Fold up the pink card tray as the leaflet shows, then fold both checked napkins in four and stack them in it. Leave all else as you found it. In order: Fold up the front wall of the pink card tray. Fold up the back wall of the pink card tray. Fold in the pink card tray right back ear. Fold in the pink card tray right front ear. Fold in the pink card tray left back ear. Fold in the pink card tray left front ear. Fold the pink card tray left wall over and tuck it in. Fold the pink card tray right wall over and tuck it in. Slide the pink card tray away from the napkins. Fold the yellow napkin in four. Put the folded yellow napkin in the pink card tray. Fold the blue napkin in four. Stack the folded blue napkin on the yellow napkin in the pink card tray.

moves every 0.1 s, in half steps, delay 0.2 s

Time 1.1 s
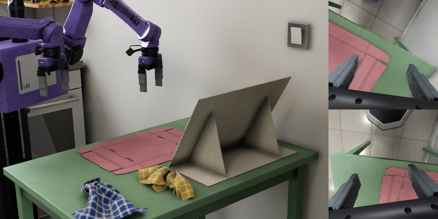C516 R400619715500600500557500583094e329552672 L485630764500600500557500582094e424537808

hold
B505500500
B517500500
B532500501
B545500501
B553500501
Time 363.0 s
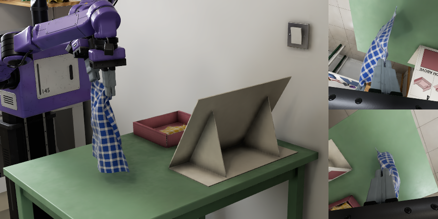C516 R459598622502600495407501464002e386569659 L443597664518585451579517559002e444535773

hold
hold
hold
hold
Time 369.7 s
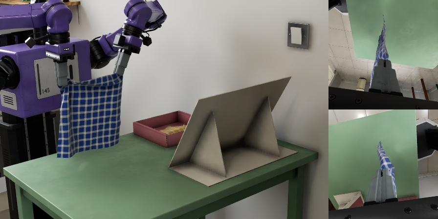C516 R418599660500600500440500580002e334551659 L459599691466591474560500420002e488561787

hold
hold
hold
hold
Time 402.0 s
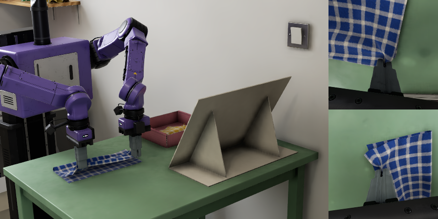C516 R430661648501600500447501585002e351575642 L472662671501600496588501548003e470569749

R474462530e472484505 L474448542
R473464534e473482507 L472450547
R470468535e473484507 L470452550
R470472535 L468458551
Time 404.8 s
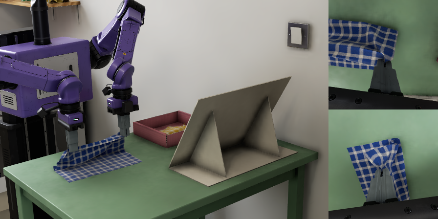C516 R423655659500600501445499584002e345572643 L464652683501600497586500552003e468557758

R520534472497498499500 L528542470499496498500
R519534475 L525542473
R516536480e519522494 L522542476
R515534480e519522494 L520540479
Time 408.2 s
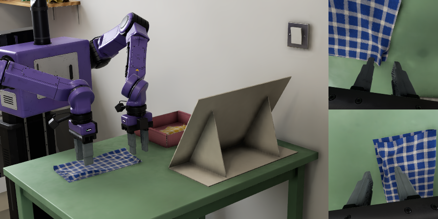C516 R433659647500600500444500583044e354575643 L475663675502600497584500554036e471568751

R503498501500496500500
R505498503500492500500 L497500503
R513498508501480502500e510510499 L494498508498500501500
R519498513503470501500 L491496511496500499500
R524496515503462501500 L490496514
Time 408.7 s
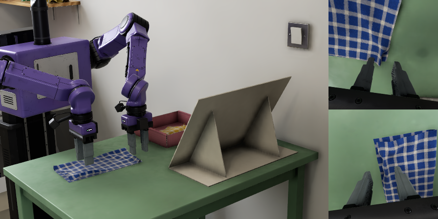C516 R434658647500600500441500581044e355576643 L474663676502600497584500554036e471568752

R527496516503460501497 L491496516496500499500
R527496516503458501500 L491496516497500499500
R528496516502458499500 L491496516497500499500
R528496516502456499500 L489496516496500499500
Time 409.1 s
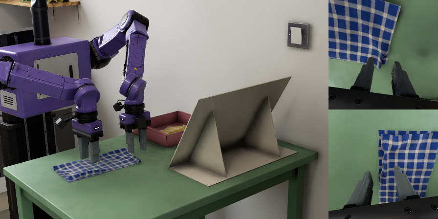C516 R438658650499600501425498566041e359578643 L473662678502600494584501554036e471564754

R527496516502456499500 L489496516495502497500
R527496516503458501500e526514502 L489496516
R527496516503458501500e526516502 L491496516497500499503
R528496514503456501500e528516503 L491496516496500499500
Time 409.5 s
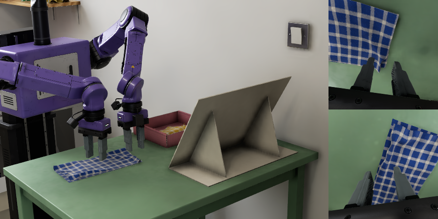C516 R443657652498600502410497543041e364579643 L471662681503600492584502554036e471561756

R528498516503456501500e529514505 L489496516496500499500
R530498520502456499500 L487496519496500499500
R533498523502458499500 L487498519496500499500
R537502530502458499500 L485498520495500497500
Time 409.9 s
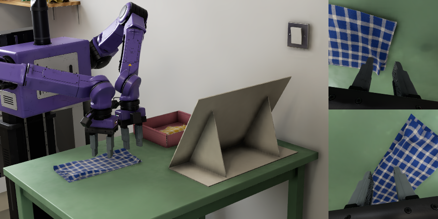C516 R448657655496600503402496518041e369582644 L469661684504599489584502554039e470558759

R544504536503458501497 L484500522495500497500
R547506541503456501500 L482500523495502497500e495482516
R547508541503456501500 L483502525496502499500
R547508541502458499500 L482500523494500500500
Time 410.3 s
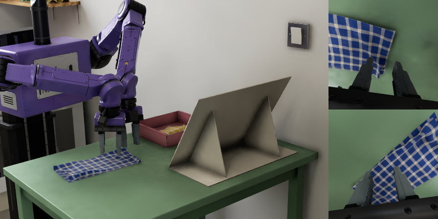C516 R455657660495600504400495491038e378584647 L466661687505599486584503554039e469554761

R547508541502458499500e548526524 L483502525495500497500
R547508541502458499500 L482502523495500497500
R546510542502460499500 L482504523495500497500
R545520540502468499500 L485510520496500499500
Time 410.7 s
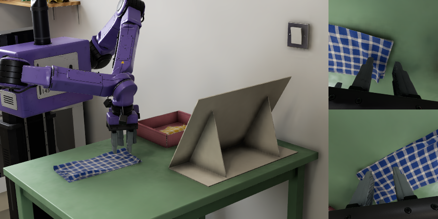C516 R463658668493600504406495465038e387588652 L463661691506598483585504553039e467551764

R542530537502478499500 L489518516
R530530528502488499500 L492520509
R518522515 L495516504
R506512506
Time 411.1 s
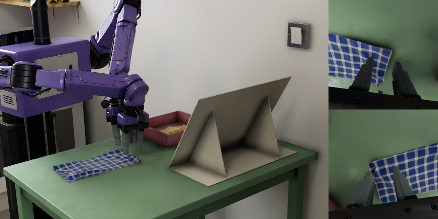C516 R471662675492600504414495448038e395592658 L461663695507598480585505553039e464549763

hold
hold
hold
hold
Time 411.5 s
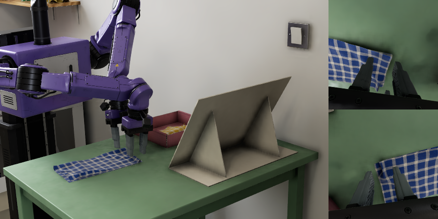C516 R472664676492600504415496447038e396593658 L460664695507598480585505553039e464549763

R500502500 L500502500
R500506500 L500506500
R500514500 L501514502
R500520500 L501522502
R500524500 L500524500
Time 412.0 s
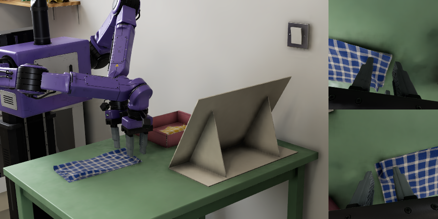C516 R472665676493600504415496448038e396594658 L460665695507598480585505553039e464550762

R500522500 L500522500
R500514500 L500514500
R500508500
L500502500
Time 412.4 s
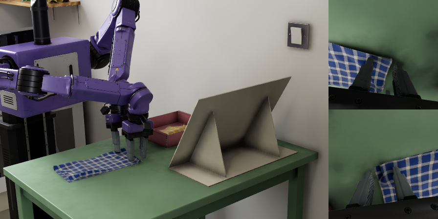C516 R472669676492600504415496447038e396595659 L460669695507598481585505553039e463551760

hold
hold
hold
R500502500 L500502500
R500504500500500500492 L500504500499500498491
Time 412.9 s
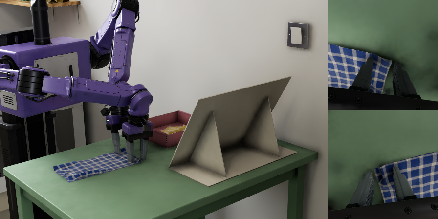C516 R472670676493600504415496447038e396596659 L460670695507598480585505553039e463552759

hold
L500502500
R501502502 L500502500
R501504502 L500504500
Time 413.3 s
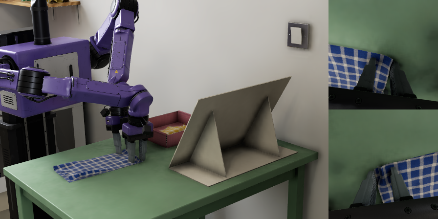C516 R472670676493600504415496448030e396596659 L460670695508598480585504553030e462551759

hold
R500506500
hold
R500506500500500500490 L502506499501500502490
R500506500500500500490 L502506499501500502490
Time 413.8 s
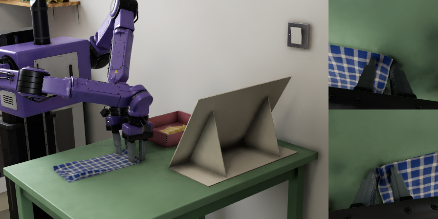C516 R472670676493600504415496448029e396596659 L460670695508598480585504553029e462551759

L502506499
hold
R500508500501500502490 L500506500500500500490
R500506500501500502490 L502506499500500500490
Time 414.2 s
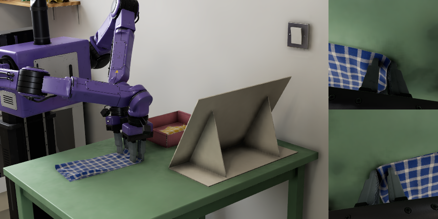C516 R472670676493600503415496448020e396596659 L460670695507598480585505553020e463552759

R500506500501500502503 L503506501500500500503
hold
R500508500500500500493 L503506501501500497494
R500508500500500500493 L500506500501502497493
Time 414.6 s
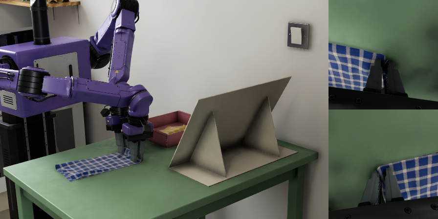C516 R472670676493600503415496448013e396596659 L460670695507598480585505553014e463552759

R500506500500500500495
R499506498 L500506500500500500500
hold
hold
hold
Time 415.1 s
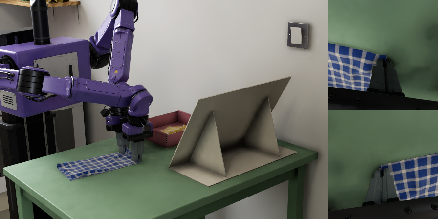C516 R472670676493600503415496447005e396596659 L460670695508598480585504553005e462551759

hold
R499508498501500502500
L500508500
R499506498
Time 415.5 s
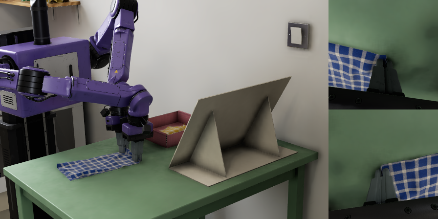C516 R472670676493600503415496447002e396596659 L460670695508598479585505553005e462551759

L500506500
hold
hold
R499508498
L500508500
R499506498
L500506500
hold
R500508500
hold
R499506498 L500508500
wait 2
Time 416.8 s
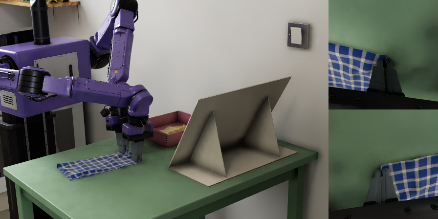C516 R472670676493600503415495447002e397596659 L460670695508598479585505553005e462551759

L500506500
R499508498
hold
hold
R499506498
L500508500
hold
hold
R500508500 L500506500
hold
hold
R499506498
L500508500
hold
hold
L500506500
R499508498
hold
hold
R499506498 L500508500
hold
hold
R500508500 L500506500
hold
hold
R499506498
L500508500
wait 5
L500506500
hold
R499502498 L500500500
R497496499 L500494500
R497486499 L499484498
R497474497 L497474497500500500495
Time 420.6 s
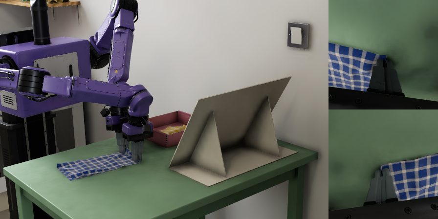C516 R472670676492600503415495447002e396595659 L460670695508598480585504553004e462551759

R494462496 L494464496
R492456494 L492458494
R491452492 L491454492
R489454493 L489454493
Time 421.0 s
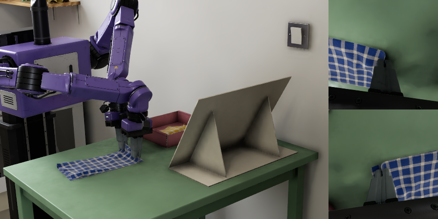C516 R471665675492600503415495447002e395592658 L460664694508598480585504553003e462549762

R492464494 L492464494
R495478497 L494478496
hold
hold
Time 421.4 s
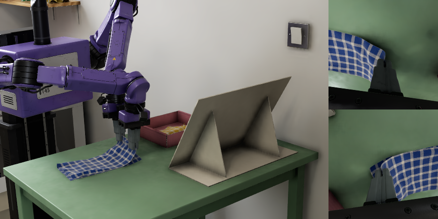C516 R470658674493600503415495447002e393588657 L458657693508598480585504553003e462546765

hold
hold
hold
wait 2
Le523512507
